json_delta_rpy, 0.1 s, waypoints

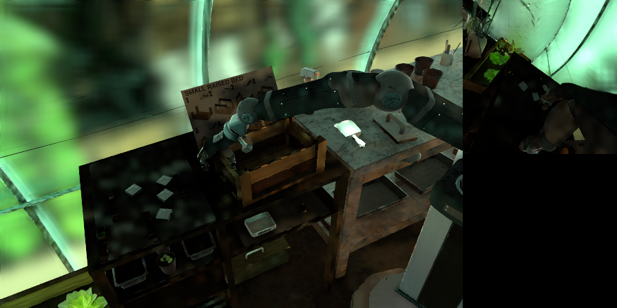R 494 -613 200, -8 -9 -99, 69 -72 0, 70, tips 15 4 124, 24 89 126, 7 89 125. Base. Camera 964 96 908, -47 -63 -62, -75 65 -10

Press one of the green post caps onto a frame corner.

{"arm": {"position": {"x": -0.1, "y": -0.2, "z": -0.7}, "rotation": {"roll": 0.0, "pitch": 0.0, "yaw": 0.1}, "grip": 0.72, "thumb": {"thumb_x": 0.1, "thumb_y": 0.1, "thumb_z": 0.0}, "index": {"index_x": -0.5, "index_y": -0.4, "index_z": -0.3}, "middle": {"middle_x": 0.0, "middle_y": 0.4, "middle_z": -0.1}}, "base": {"forward": 101.1, "left": -4.3, "turn_left": -5.1}}
